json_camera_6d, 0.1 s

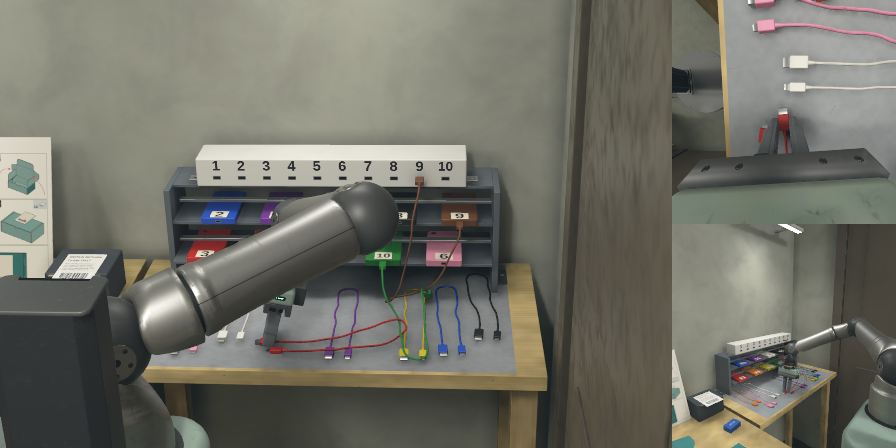R -116 196 1951, -21 90 39, -2 -41 91, 15. Camera 978, -3 -91 -40
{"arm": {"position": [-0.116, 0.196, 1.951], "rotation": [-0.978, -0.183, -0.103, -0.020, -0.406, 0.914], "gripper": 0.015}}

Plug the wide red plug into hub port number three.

{"arm": {"position": [-0.116, 0.189, 1.948], "rotation": [-0.978, -0.183, -0.103, -0.020, -0.406, 0.914], "gripper": 0.000}}
